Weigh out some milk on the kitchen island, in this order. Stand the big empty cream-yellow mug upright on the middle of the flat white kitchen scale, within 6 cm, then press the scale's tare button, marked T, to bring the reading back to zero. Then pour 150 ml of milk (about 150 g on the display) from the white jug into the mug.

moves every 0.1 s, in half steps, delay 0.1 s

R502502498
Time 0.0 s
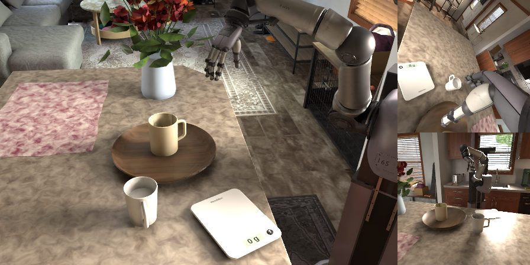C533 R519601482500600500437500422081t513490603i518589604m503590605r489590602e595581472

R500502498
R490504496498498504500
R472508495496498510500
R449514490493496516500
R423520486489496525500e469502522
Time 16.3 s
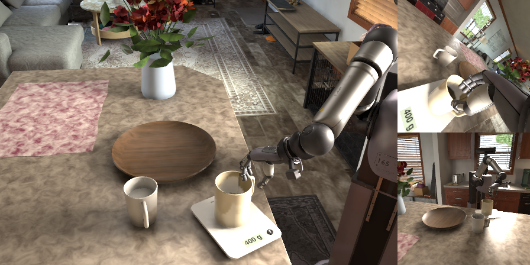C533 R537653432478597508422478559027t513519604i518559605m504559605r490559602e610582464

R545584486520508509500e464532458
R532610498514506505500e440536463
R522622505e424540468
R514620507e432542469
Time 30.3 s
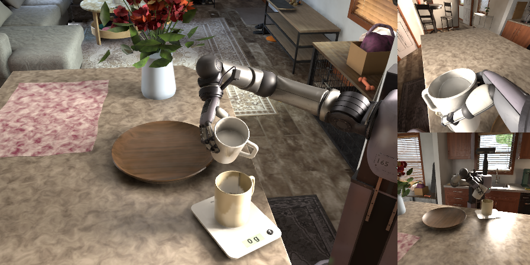C533 R520640460560574470434525429080t513490603i516585605m503580606r489579603e556637538

hold
hold
hold
Rt499540500i500474502m501475496r501494501
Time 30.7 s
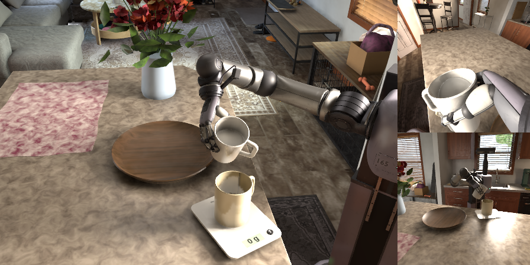C533 R519639460560574470434525429080t513490603i516585605m503580606r489579603e556637538

hold
hold
Rr501495500
hold
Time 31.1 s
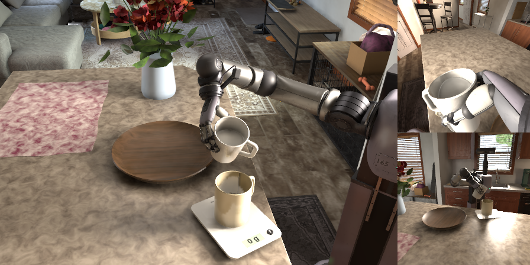C533 R519639460560574470434525429080t512490603i516584605m503581606r489579603e556637538

hold
hold
hold
hold
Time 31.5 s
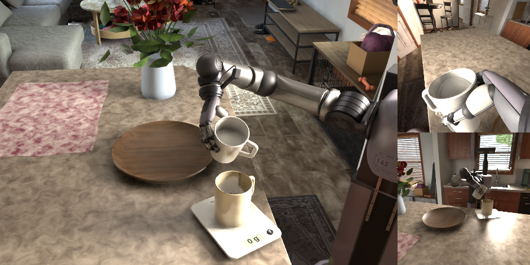C533 R519639460560574470434525429080t512490603i516584605m503581606r489579603e556637538

hold
hold
hold
R506500496504500500500
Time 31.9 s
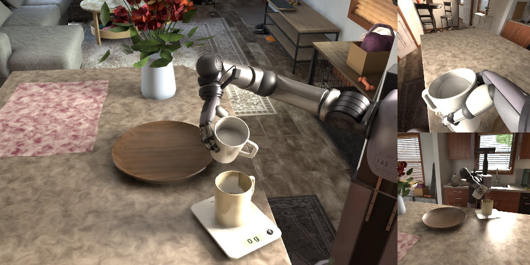C533 R519639460560574470434525429080t512490603i516584605m503581606r489579603e556637538

R508502492508500500500
R507506488514502501500
R507510486520502501500
R507516484522502503500
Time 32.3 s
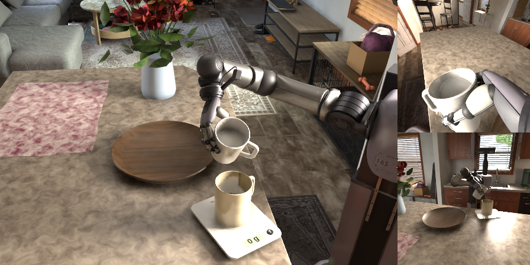C533 R520640459560576473433528431080t512490603i516584605m503581606r489579603e555635536

R509520486524500501500
R509520486524500503500
R507520490524500503500
R506518492524500503500
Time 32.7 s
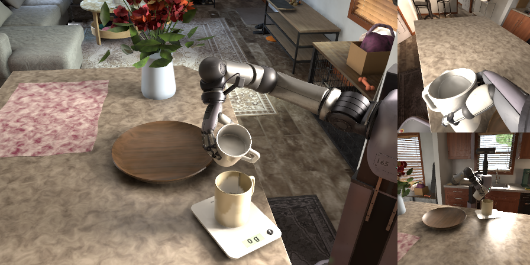C533 R521644457559579483433536435080t512490603i516584605m503581606r489579603e554631534

R504514494524500503500
R504510496522500505500
R504506498520500503500
R504504498516500503500
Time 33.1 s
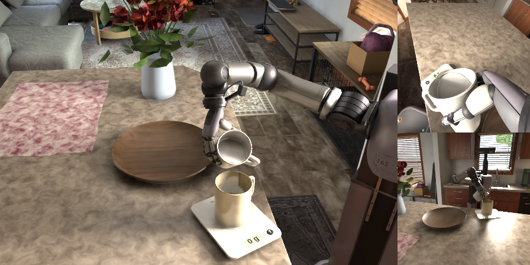C533 R521646457557582494432543441080t512490603i516585605m503581606r489580603e553627531

R502502498512500501500
R502502498510500502500
R504502498510500502500t503548498i500472502m501477496r501496500
R504502498510500502500t503551499i500470501
